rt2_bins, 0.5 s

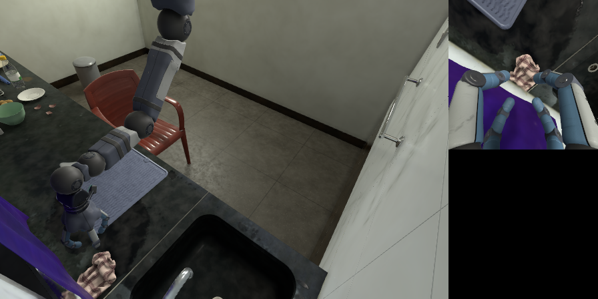R 523 156 170, 14 4 -99, -1 100 4, 59, tips 0 -41 146, 34 0 146, 0 34 146, -34 0 146. Base. Camera 506 671 922, -54 -45 -71, -68 73 5

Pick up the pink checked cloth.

0 128 128 125 128 128 128 174 128 131 128 128 128 128 128 128 128 128 128 128 128 128 128
